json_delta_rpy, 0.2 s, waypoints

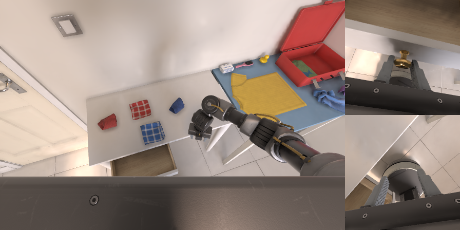R 426 -144 832, -2 -6 -100, -25 -97 6, 60. L 186 135 684, 66 21 -72, 30 -95 0, 34. Base. Head 0 60. Camera 117 0 1621, 50 0 -87, 0 -100 0

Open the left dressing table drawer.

{"right": {"position": {"x": -0.1, "y": 0.1, "z": 0.2}}, "left": {"position": {"x": -6.7, "y": -2.0, "z": -0.9}, "rotation": {"roll": -0.5, "pitch": 1.5, "yaw": 0.0}, "grip": 0.22}}
